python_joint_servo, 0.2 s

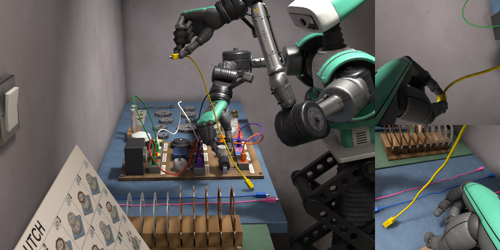R joints 100 -1 -85 84 77 -54 50, 429 271 91, -27 27 -93, 71 71 0, 17, tips 15 25 124, 15 69 125, 6 43 74, -10 40 66, -22 39 59. L joints 82 51 -13 108 56 -102 -42, 540 356 370, 58 50 -64, -65 76 0, 0, tips 15 -37 124, 16 -59 126, 7 -45 64, -10 -43 57, -22 -42 52. Torso joints 190. Base. Camera 511 1677 591, 1 -96 -29, -100 0 -2
right.servo_j([1.738, -0.013, -1.488, 1.468, 1.346, -0.935, 0.881])
right.gripper.move(0.017)
right.move_thumb(0.015, 0.025, 0.124)
right.move_index(0.015, 0.069, 0.125)
right.move_middle(0.006, 0.043, 0.074)
right.move_ring(-0.010, 0.040, 0.066)
right.move_little(-0.022, 0.039, 0.059)
left.servo_j([1.439, 0.885, -0.224, 1.877, 0.985, -1.772, -0.742])
left.gripper.move(0.000)
left.move_thumb(0.015, -0.037, 0.124)
left.move_index(0.016, -0.059, 0.126)
left.move_middle(0.007, -0.045, 0.064)
left.move_ring(-0.010, -0.043, 0.057)
left.move_little(-0.022, -0.042, 0.052)
torso.move(0.190)
base.move(0.000, 0.000, 0.000)

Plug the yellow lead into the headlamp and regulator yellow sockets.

right.servo_j([1.719, -0.011, -1.505, 1.470, 1.329, -0.917, 0.885])
right.move_thumb(0.016, 0.025, 0.124)
left.servo_j([1.515, 0.997, -0.257, 1.925, 1.126, -1.800, -0.678])
left.move_thumb(0.016, -0.050, 0.120)
left.move_index(0.018, -0.046, 0.121)
left.move_middle(0.007, -0.045, 0.063)
left.move_ring(-0.010, -0.043, 0.056)
torso.move(0.191)
